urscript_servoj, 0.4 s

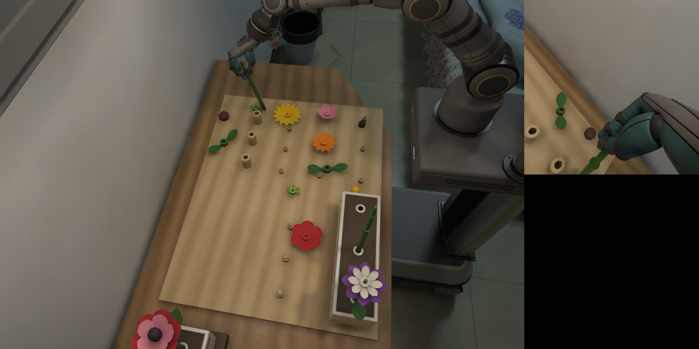R joints -2 39 -11 67 30 46 -28, 644 16 188, -7 12 -99, 98 18 -5, 0, tips 12 33 104, 17 41 105, 4 46 105. Torso joints 573. Base. Camera 415 735 878, 16 -51 -85, -98 -18 -7
servoj([-0.0435, 0.6764, -0.1942, 1.1721, 0.5213, 0.7960, -0.4806])
rq_move(255)
set_thumb([0.012, 0.033, 0.104])
set_index([0.017, 0.041, 0.105])
set_middle([0.004, 0.046, 0.105])
set_torso([0.573])
set_base([0.000, 0.000, 0.0000])

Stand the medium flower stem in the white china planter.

servoj([-0.0184, 0.7097, -0.1896, 1.1154, 0.5308, 0.8391, -0.4787])
set_thumb([0.013, 0.035, 0.103])
set_index([0.017, 0.039, 0.105])
set_middle([0.004, 0.046, 0.104])
set_base([0.000, 0.000, 0.0001])
